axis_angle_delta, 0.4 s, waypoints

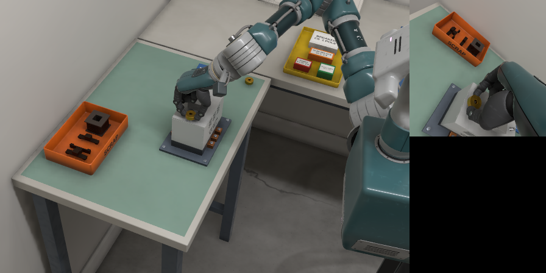R 473 -168 124, 0 0 -100, 99 -12 0, 9, tips 16 29 124, 16 63 125, 7 45 63, -11 43 56, -22 42 51. Base. Camera 295 740 977, 11 -70 -71, -97 -22 7

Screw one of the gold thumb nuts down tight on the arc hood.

position: 0.1 -0.4 0.0; rotation: 0.01 0.00 -1.00 51.8; gripper: 0.0; thumb: 0.1 1.6 -0.5; index: 0.2 -1.4 -0.5; middle: 0.0 0.0 0.0; ring: 0.0 0.0 0.0; little: 0.0 0.0 0.0
base: 0.0 0.0 0.0
